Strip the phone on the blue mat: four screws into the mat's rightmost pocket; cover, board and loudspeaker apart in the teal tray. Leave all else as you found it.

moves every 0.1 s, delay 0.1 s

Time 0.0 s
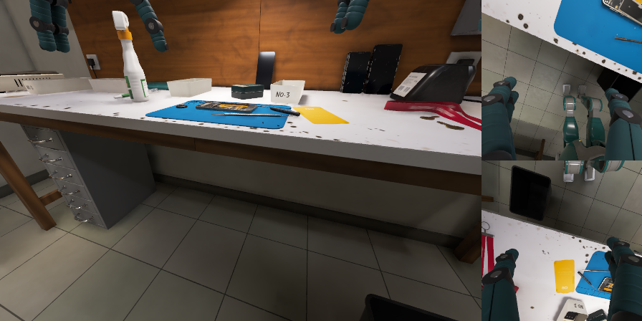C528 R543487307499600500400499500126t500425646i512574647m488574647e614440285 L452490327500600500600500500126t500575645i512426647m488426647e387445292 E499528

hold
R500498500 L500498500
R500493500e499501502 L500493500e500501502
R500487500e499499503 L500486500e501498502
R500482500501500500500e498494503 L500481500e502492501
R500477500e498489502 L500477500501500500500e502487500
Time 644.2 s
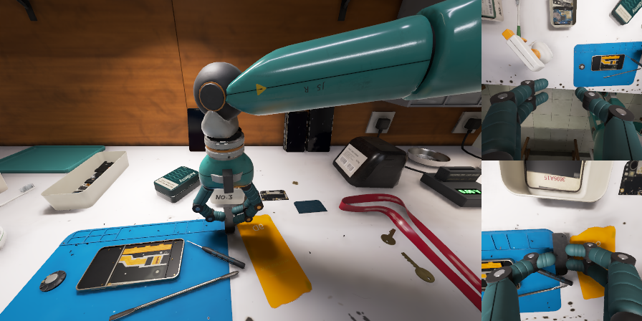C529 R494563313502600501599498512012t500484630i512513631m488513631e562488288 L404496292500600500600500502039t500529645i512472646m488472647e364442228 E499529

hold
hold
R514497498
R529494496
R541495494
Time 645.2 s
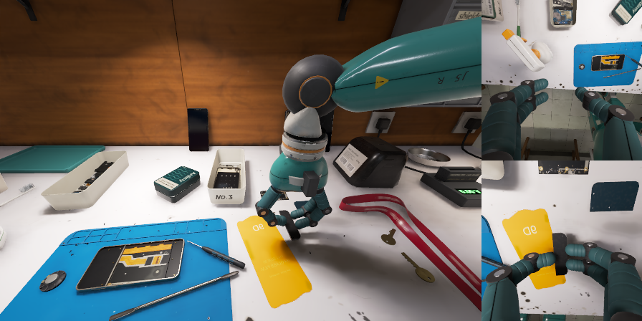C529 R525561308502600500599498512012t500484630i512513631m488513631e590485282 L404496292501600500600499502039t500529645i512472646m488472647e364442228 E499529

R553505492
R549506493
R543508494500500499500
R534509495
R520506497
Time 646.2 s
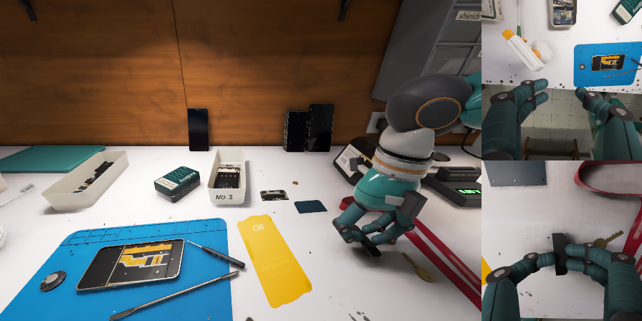C529 R555566304502600500599498512012t500484630i512513631m488513631e614481268 L404496292500600500600500502039t500529645i512472646m488472647e364442228 E499529

R497511506
R499507502
R498504500
hold
R498500499
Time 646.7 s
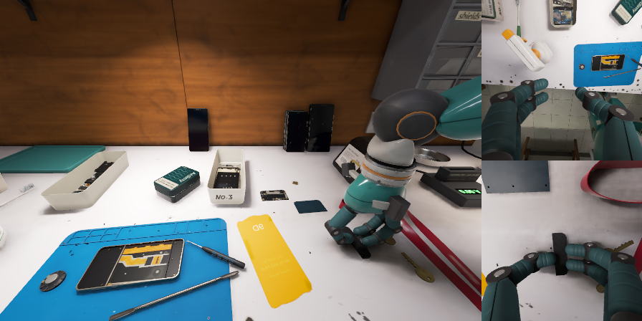C529 R553570306502600500599498512012t500484630i512513631m488513631e611483269 L404496292500600500600500502039t500529645i512472646m488472647e364442228 E499529

R498500499
R498500500
R498500500
R501500500
R503500500
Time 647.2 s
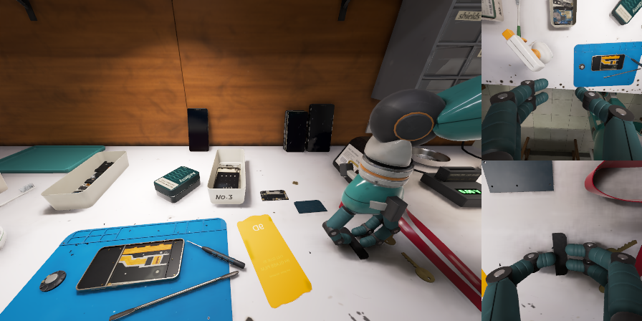C529 R552570306502600500599498512012t500484630i512513631m488513631e611484270 L404496292500600500600500502039t500529645i512472646m488472647e364442228 E499529

hold
R501500500
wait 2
R499500500
hold
R497499500
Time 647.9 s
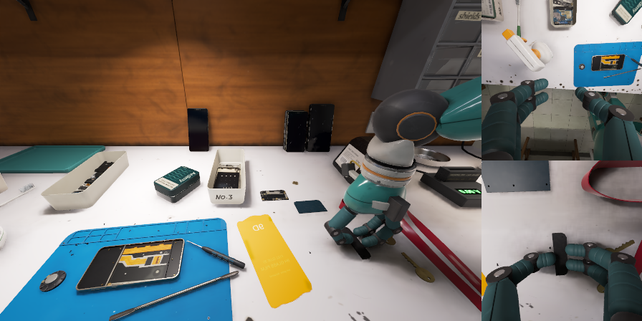C529 R553570306502600500599498512012t500484630i512513631m488513631e611484269 L404496292500600500600500502039t500529645i512472646m488472647e364442228 E499529

R495497500
hold
hold
R502501500
R504502500
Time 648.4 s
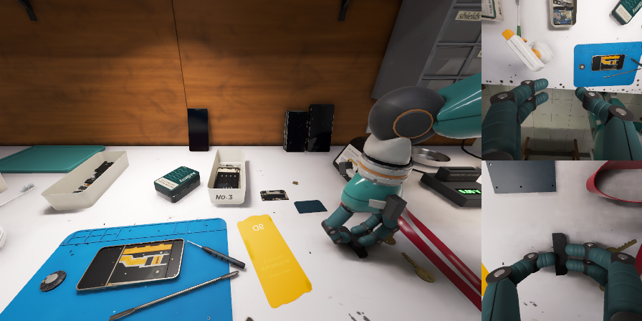C529 R552569306502600500599498512012t500484630i512513631m488513631e611483270 L404496292500600500600500502039t500529645i512472646m488472647e364442228 E499529

R504501500
hold
hold
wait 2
R499500499
R499500499500500501500t500503499i500496498
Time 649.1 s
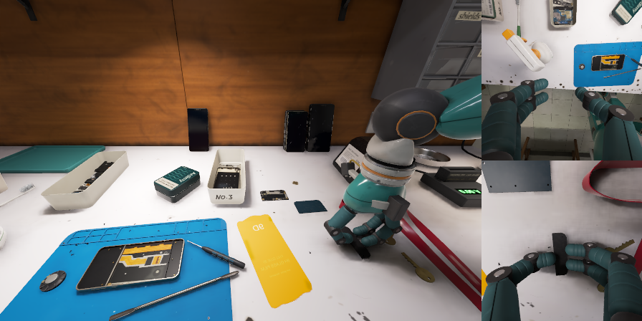C529 R553569306502600500599498512012t500484630i512513631m488513631e611483269 L404496292500600500600500502039t500529645i512472646m488472647e364442228 E499529

hold
hold
hold
R500501500
R500503500
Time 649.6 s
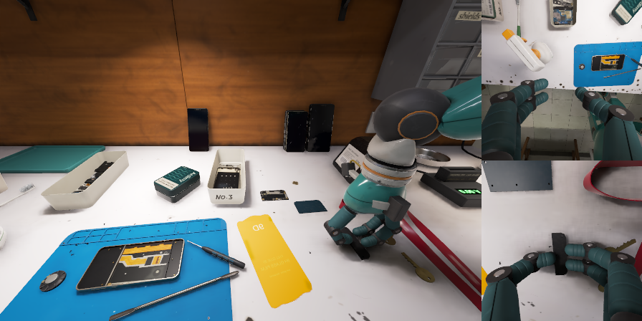C529 R553569306502600500599498512012t500483630i512512631m488512631e612483269 L404496292500600500600500502039t500529645i512472646m488472647e364442228 E499529

R500504500
R500500500
hold
hold
hold
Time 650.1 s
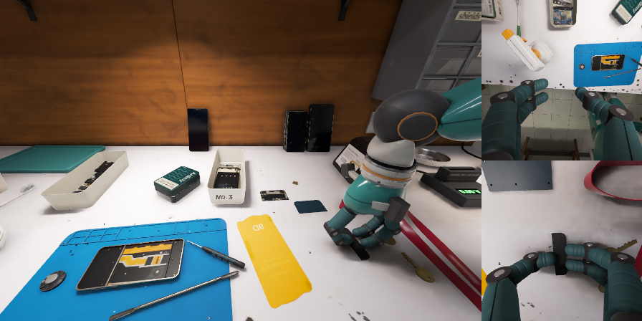C529 R553570306501600500599499512012t500483630i512512631m488513631e612484269 L404497292500600500600500502039t500529645i512472646m488472647e364442228 E499529

R500500500
hold
Rt500503499i500498499m500498499
Rt500501500i500499500m500499500
Rt500499500i500501500m500501500
Rt500498500i500502500m500502500
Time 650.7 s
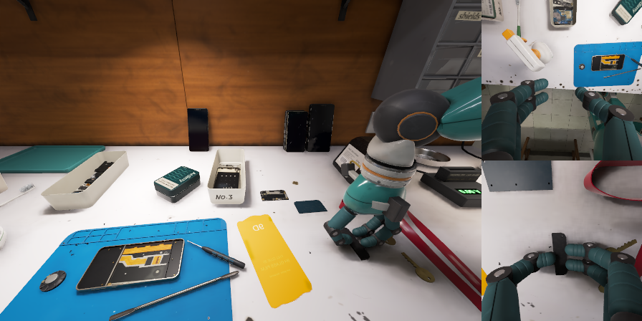C529 R553570306501600500599498512012t500483630i512513631m488513631e612484269 L404496292500600500600500502039t500529645i512472646m488472647e364442228 E499529

Rt500496500i500504500m500504500
Rt500491500i500510500m500510500
Rt500493500
Rt500496499
hold
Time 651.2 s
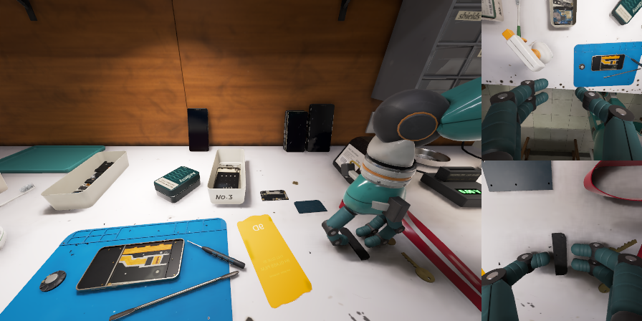C529 R553570306502600500599498512029t500475630i512521631m488521631e612484269 L404496292500600500600500502039t500529645i512472646m488472647e364442228 E499529

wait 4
R500499500
R500498500
R498498505
R497499511
R498499509
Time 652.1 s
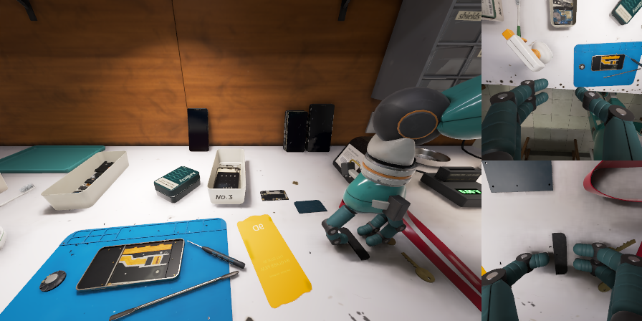C529 R553569307501600500599498512031t500475629i512523631m488523631e611483269 L404496292500600500600500502039t500529645i512472646m488472647e364442228 E499529

hold
hold
R500500500
hold
R500502500
R500503500
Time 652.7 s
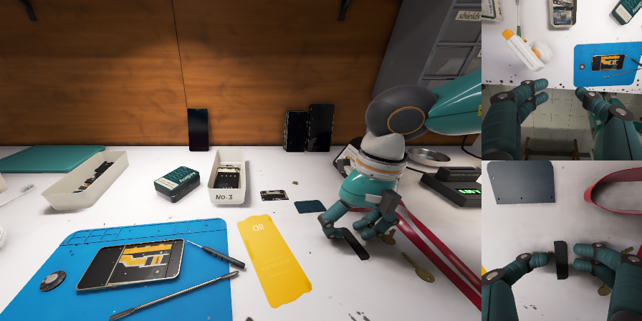C529 R552569309501600500599498512031t500475629i512523631m488523631e610484270 L404496292500600500600500502039t500529645i512472646m488472647e364442228 E499529

R500503500
R500503500
R500504500
R500504500
R500500500i500501500m500501500
hold
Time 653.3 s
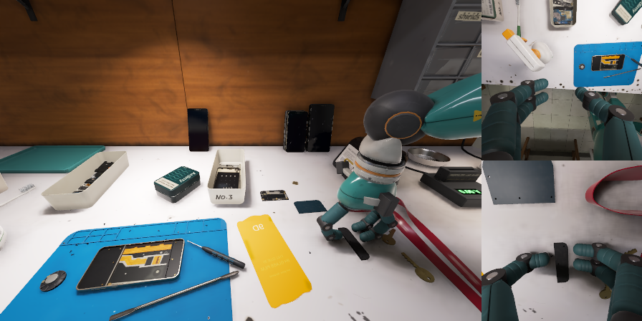C529 R552570309502600500599498512031t500475629i512523631m488523630e610484270 L404496292500600500600500502039t500529645i512472646m488472647e364442228 E499529

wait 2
Rt500501501
hold
R500500500t500505500i500495500m500495500
Rt500505500
Ri500495500m500495500
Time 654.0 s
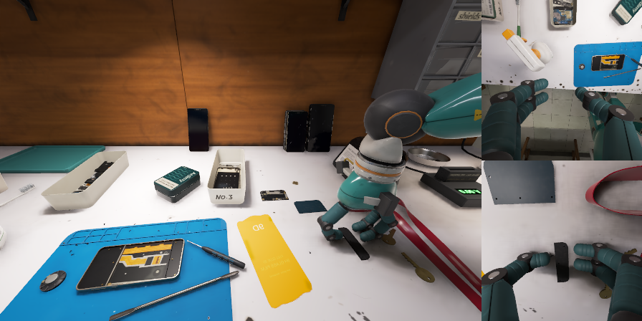C529 R552570309501600500599499512029t500477630i512523631m488523631e610484270 L404496292500600500600500502039t500529645i512472646m488472647e364442228 E499529

Rt500503500i500495500m500495500
Rt500502500i500495500m500495500
Rt500502500i500495500m500495500
Rt500503500i500495500m500495500
Rt500499500i500499500m500499500
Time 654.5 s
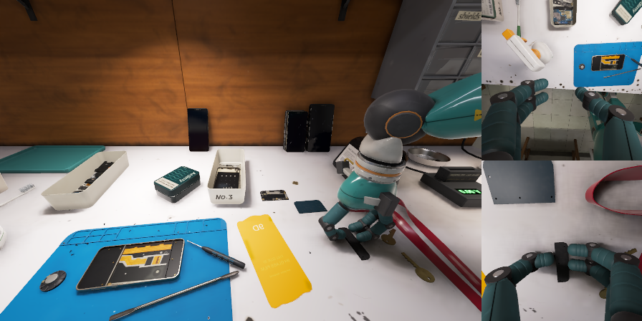C529 R552570309501600500599498512017t500481630i512515631m488515631e610484270 L404496292500600500600500502039t500529645i512472646m488472647e364442228 E499529

Rt500501499i500499499m500499499
Rt500501498
Rt500503498i500498499m500498499
Rt500503499
hold
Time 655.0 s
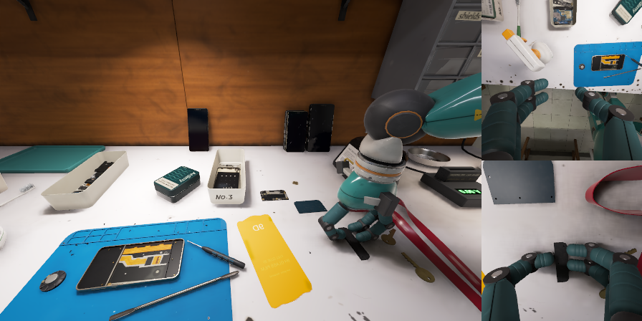C529 R552570309502600500599498512016t500481629i512514630m488514630e610484270 L404496292500600500600500502039t500529645i512472646m488472647e364442228 E499529

hold
hold
hold
hold
hold
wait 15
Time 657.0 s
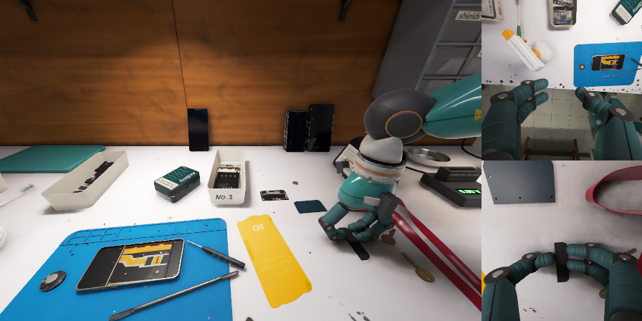C529 R552570309501600500599498512015t500482630i512514631m488514630e610484270 L404496292500600500600500502039t500529645i512472646m488472647e364442228 E499529

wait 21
Rm500498500
hold
hold
Rt500503498
R500499500
R500496500
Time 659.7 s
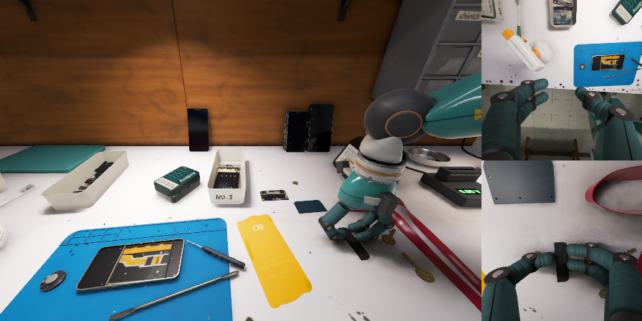C529 R552570309502600500599498512016t500481630i512514631m488514631e610484270 L404496292500600500600500502039t500529645i512472646m488472647e364442228 E499529

R500492500m500498499
R500487500
R500488500
R500494500
R500499500
